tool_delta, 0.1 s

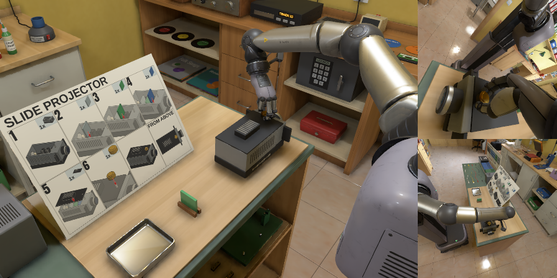R 160 563 839, 0 100 1, 26 1 -96, 20, tips 14 24 104, 20 56 105, 5 56 105, -8 35 48. Base. Camera 1483, 0 62 79, 100 0 0

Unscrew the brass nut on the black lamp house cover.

R499501499499500423485t500509497i499495499m500495499r500500500 B500500500
